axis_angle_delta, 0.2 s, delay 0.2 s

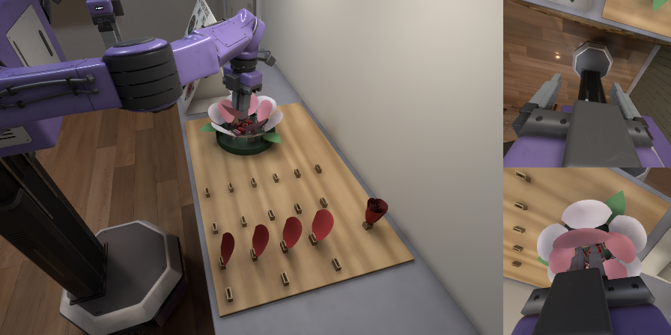R 552 -74 111, -12 -7 -99, -52 85 0, 13. L 270 108 257, 0 0 -100, 0 -100 0, 94. Base. Camera 387 -716 557, 21 68 -71, 95 -30 -1

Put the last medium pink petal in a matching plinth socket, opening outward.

right position: -0.1 0.3 -1.3; rotation: 0.18 -0.03 0.98 2.3; gripper: 1.0
left position: 0.0 -0.1 0.0
base: 0.0 0.0 0.0
